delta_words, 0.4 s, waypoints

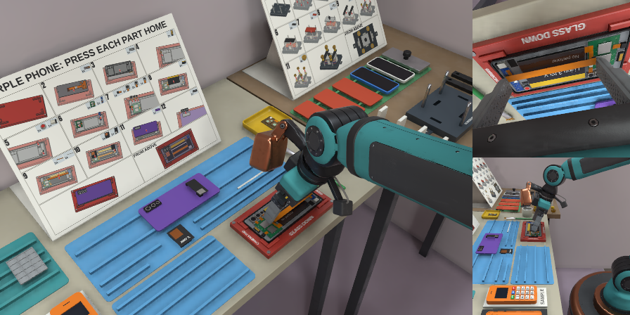R 108 672 606, -23 94 25, -74 0 -68, 107. Camera 702, 0 68 73, 100 0 0

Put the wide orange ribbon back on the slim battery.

R down 4 near 1 tipaway 0 close 1
